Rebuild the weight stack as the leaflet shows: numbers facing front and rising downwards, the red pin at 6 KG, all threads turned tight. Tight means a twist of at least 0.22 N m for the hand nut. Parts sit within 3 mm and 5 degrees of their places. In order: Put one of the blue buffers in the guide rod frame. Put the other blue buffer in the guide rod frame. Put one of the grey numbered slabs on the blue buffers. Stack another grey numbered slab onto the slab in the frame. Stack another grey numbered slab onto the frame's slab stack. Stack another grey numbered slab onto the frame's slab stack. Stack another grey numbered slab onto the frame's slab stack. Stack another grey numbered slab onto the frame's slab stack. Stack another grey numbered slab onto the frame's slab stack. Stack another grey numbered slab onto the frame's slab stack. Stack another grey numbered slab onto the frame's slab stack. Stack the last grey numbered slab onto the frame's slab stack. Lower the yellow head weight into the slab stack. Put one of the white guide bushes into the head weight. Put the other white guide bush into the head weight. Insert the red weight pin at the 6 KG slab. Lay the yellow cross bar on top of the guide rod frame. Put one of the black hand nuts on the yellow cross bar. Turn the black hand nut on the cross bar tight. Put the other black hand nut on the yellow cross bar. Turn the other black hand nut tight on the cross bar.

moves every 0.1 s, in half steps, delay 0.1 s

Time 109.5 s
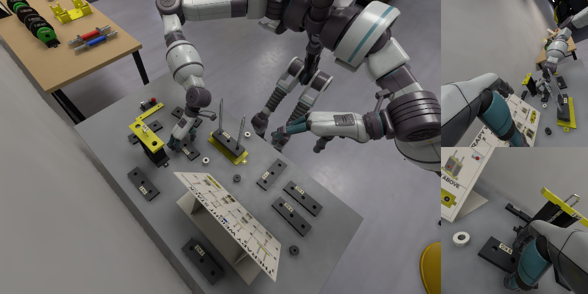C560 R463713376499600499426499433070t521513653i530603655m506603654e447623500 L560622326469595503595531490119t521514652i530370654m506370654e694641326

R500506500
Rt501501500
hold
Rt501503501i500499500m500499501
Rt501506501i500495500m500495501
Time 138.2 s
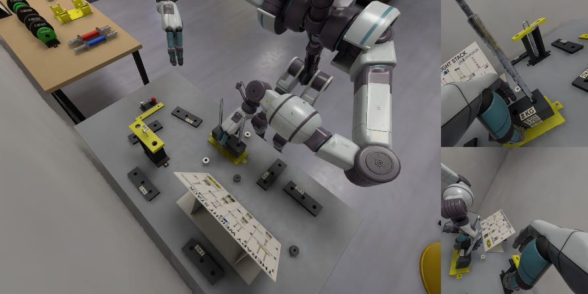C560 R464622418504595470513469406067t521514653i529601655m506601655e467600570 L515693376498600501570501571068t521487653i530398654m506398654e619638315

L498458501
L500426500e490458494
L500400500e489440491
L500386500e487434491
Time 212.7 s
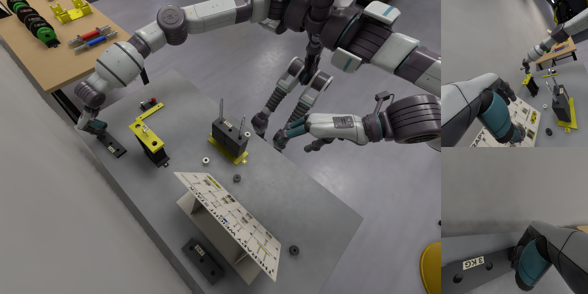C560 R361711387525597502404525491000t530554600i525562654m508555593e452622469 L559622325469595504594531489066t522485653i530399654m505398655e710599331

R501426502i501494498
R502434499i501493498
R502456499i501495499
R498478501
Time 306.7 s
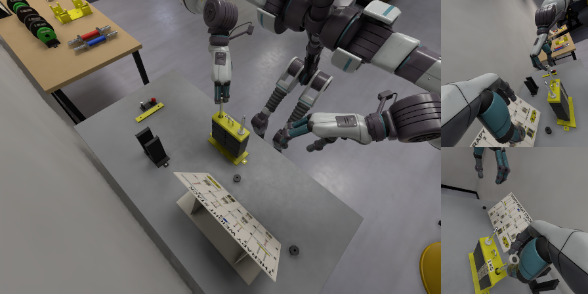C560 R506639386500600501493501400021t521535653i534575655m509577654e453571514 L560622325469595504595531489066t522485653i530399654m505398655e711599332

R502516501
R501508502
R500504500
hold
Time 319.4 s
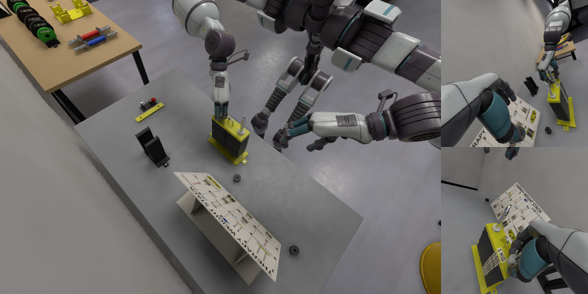C560 R506663386500600501493501400023t521536654i534578655m509579654e449582510 L561621325469595504595531489066t522485653i530399654m505398655e711599332

R499502498t500504500
R500482500m500499500
R500464500t500503499i499501500m500501500
R500444500t500499499i499505500m500505500
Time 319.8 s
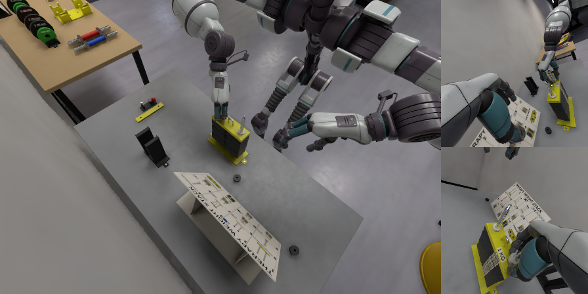C560 R506661386500600500493500400023t521536654i534579655m509579655e449581510 L560621325469595504595531489066t522485653i530399654m505398655e711599332

R499434498t500494499i499510500m500510500e510466512
R501418498t501489499i500512500m500512500e514454513
R501408498i501507500m500507500e516454512
R500422500t500495500e513466511
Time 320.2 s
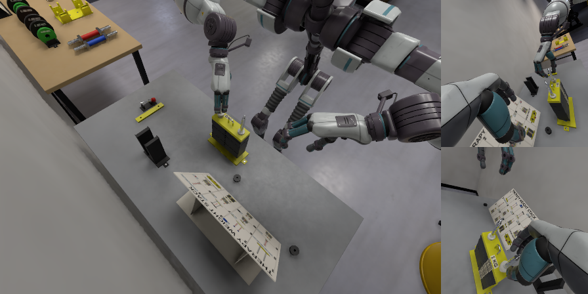C560 R506646386500600500493500400042t522528653i533590655m509590655e452574512 L560622325469595504595531489066t522485653i530399654m505398655e711599332

R500444500e508476508
R500472500
Rt500501500
hold
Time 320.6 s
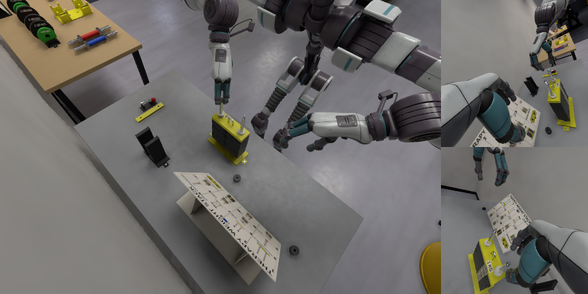C560 R506636386500600500493500400046t521525653i534591655m509591655e454568514 L560621325469595504595531489066t522485653i530399654m505398655e711599332

hold
R503496497498516501500t500498500i500501500m500502500
R507492494498532501500t500495500i500505500m500505500
R515492487498548501500t500491500i500508500m500508500
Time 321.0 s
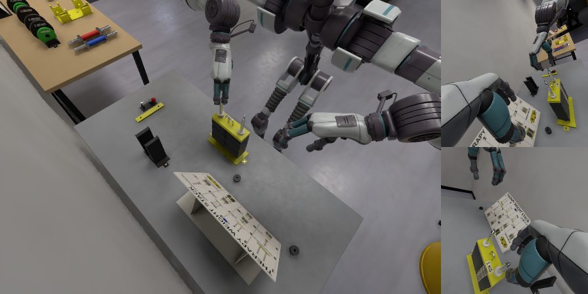C560 R506635386500600500485500401047t522525653i534591655m509592655e454568514 L560621325469595504595531489066t522485653i530399654m505398655e711599332

R522494481501558502500t500489500i500510500m500510500e519444428
R525498476499562502500t500491500i500509500m500509500e516458410
R525502476499558502500e512480403
R521510479499546502500e512486411
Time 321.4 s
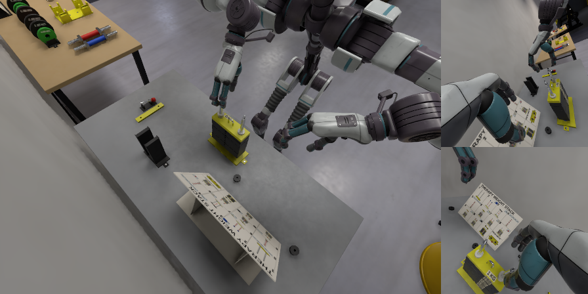C560 R510634382500600499446499416069t521513653i534603655m509603655e456560501 L561622325469595504595531489066t522485653i530399654m505398655e711599332

R518514482501532502500
R520530484501516502500
R522546481
R515560486e500520454
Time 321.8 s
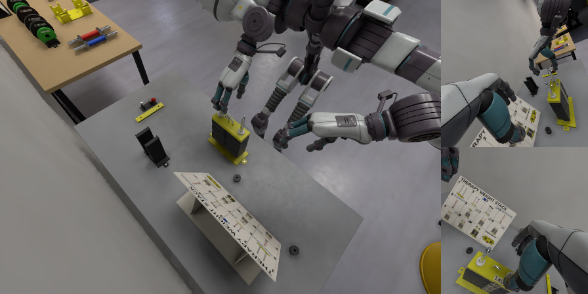C560 R515639378499600499430499428072t521512653i534604655m509604655e459558485 L560621325469595504595531489066t522485653i530399654m505398655e711599332

R508568492500500500500e496526464
R503570497e492534471
R502570499e491540474
R500566500e492536477
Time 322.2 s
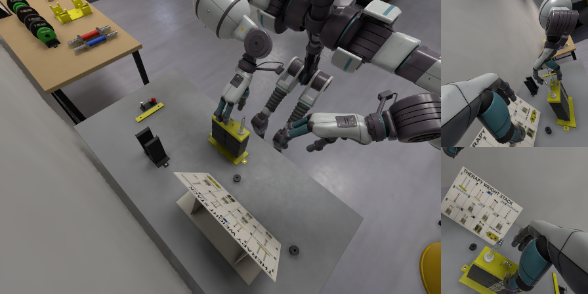C560 R516654376499600499430499429072t521512653i534604655m509604655e458564476 L560622325469595504595531489066t522485653i530399654m505398655e711599332

R500560500e494534479
R500550500e494526485
R502538499
R500528500
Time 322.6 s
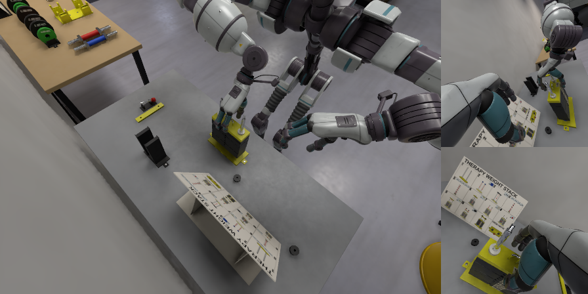C560 R516666376499600499430499428072t521512653i534604655m509604655e456571472 L560622325469595504595531489066t522485653i530399654m505398655e711599332

R501522502
R500512500
hold
R500500500
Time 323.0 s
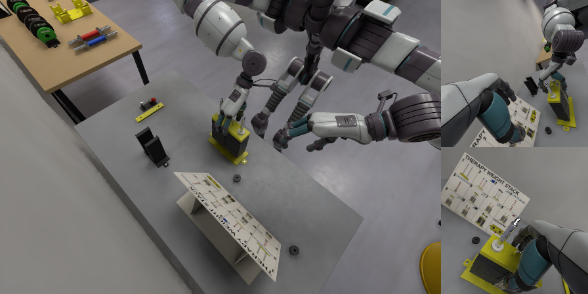C560 R516670376499600499430498428072t521512653i534604655m509604655e456574470 L560621325469595504595531489066t522485653i530399654m505398655e711599332

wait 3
R504500505
R508500508
R508500506
R505500505
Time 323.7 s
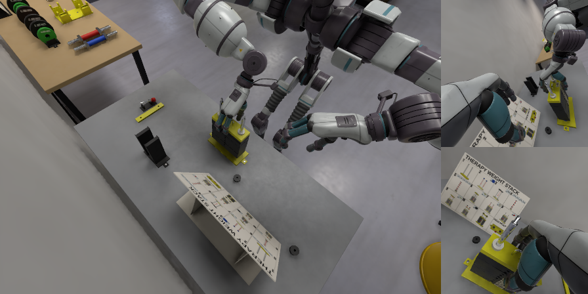C560 R517670377499600499430498429072t521512653i534604655m509604655e456574470 L560622325469595504595531489066t522485653i530399654m505398655e711599332

R504500505
R503500503
R503500503
Ri499498499m500498499
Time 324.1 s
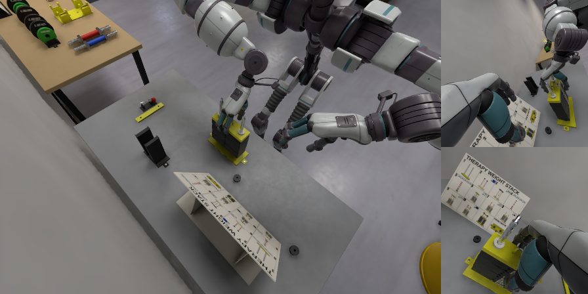C560 R518670378499600499430498428074t521512653i534606655m509606655e456574470 L560622325469595504595531489066t522485653i530399654m505398655e711599332

hold
Ri499497500m500497500
Ri500497500m500497500
hold
Ri500497500
Rm500497500
R500500500
R495500495i500497501
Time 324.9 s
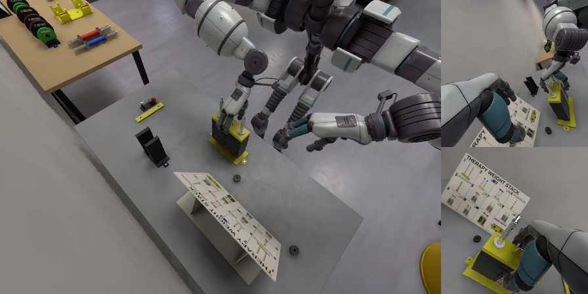C560 R518670378499600499430498428073t521512653i534605654m509605654e456574470 L560622325469595504595531489066t522485653i530399654m505398655e711599332

R491494490
R493474491i500499500e504480507
R497450497i500501500m500501500e507464517
R500420500m500502500e510450528
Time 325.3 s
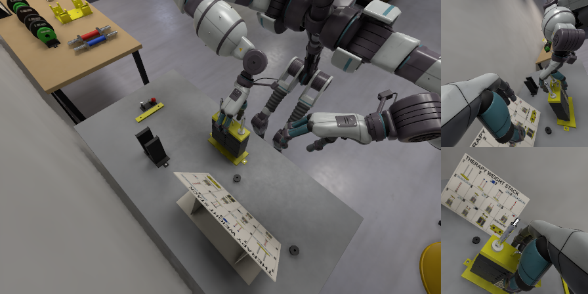C560 R517668377499600499430499428070t521512653i534602655m509602655e456573471 L560622325469595504595531489066t522485653i530399654m505398655e711599332

R501400502i500502500e512444536
R500388500e517440537
R500394500e516446535
R500418500e513460525
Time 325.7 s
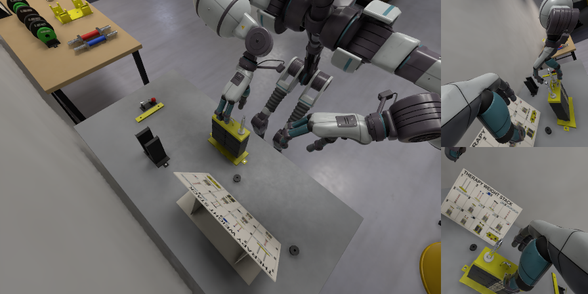C560 R517648377499600499430498428072t521512653i534604655m509604654e459562478 L560621325469595504595531489066t522485653i530399654m505398655e711599332

R500444500e509474518
R499472498
hold
hold
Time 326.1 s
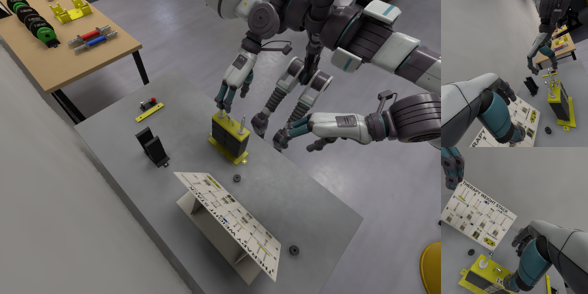C560 R517634377499600499430498428072t521512653i534604655m509604654e461555482 L560622325469595504595531489066t522485653i530399654m505398655e711599332

hold
R500500500
Rt520510502i501512499m500505501
Rt552535494i502535492m500521502
Rt566564474i503559476m499554494
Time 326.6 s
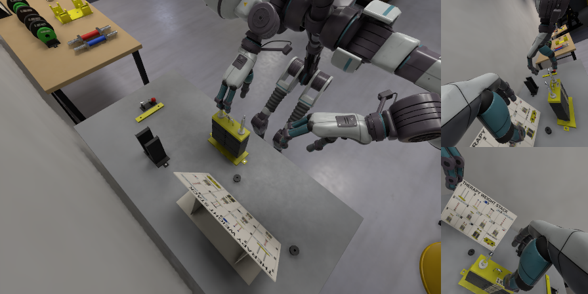C560 R517634376499600499430498428072t526514654i534607655m509605655e461555482 L560621325469595504595531489066t522485653i530399654m505398655e711599332

Rt546583452i503555469m497573475
Rt499584444i501531479m497557471
Rt481556461i500512490m498527479
Rt486522484i500506494m499505495
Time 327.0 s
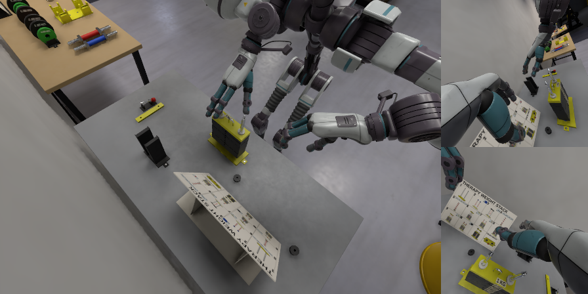C560 R517634376499600499430498429054t594602609i537671626m507680636e461555482 L560622325469595504595531489066t522485653i530399654m505398655e711599332

Rt497499502i496491509m500490509
Rt497481514i489454530m499442527
Rt485466517i489416533m500390505
Rt469452509i495406516m502388457
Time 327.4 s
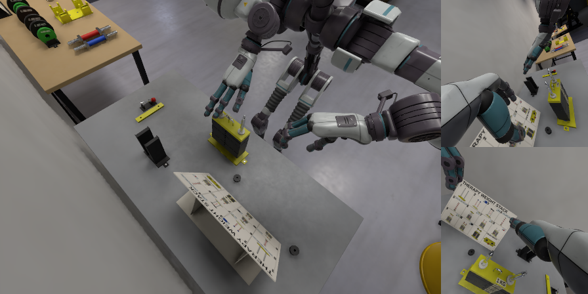C560 R517634376499600499430498428023t577619599i532657639m506666644e461555482 L560621325469595504595531489066t522485653i530399654m505398655e711599332

Rt461449494i499440501m503433444
Rt471466491i499473496m502480463
Rt483480495
Rt491496494i500498499m500499493
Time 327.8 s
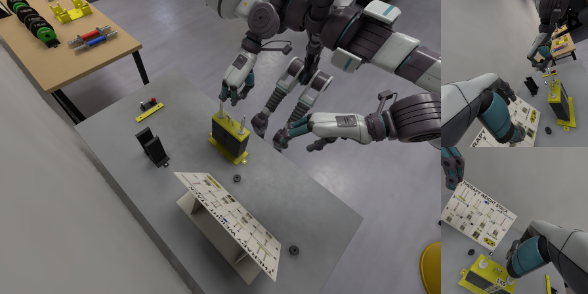C560 R517634377499600499430498428000t542562607i525562654m508555601e461555482 L560621325469595504595531489066t522485653i530399654m505398655e711599332

R498498501t497498497i501495499m500500494
R487492512t498499498i501496499
R472488525t498500498
R450492545t499501497e482516576
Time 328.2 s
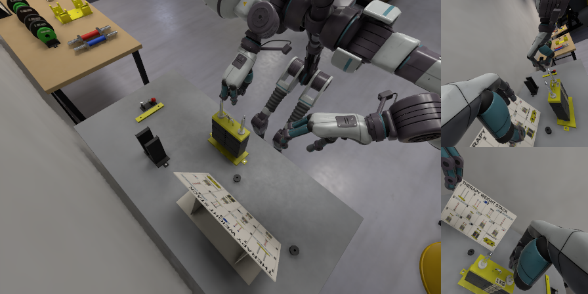C560 R516634377499600499430498428000t532554603i526561654m508554593e460556484 L560622325469595504595531489066t522485653i530399654m505398655e711599332

R430502561500502500500t499501497e478526600
R417516573500516500500t499501498e479534603
R412528579500530500500e484538592
R411536577502538499500e489536580
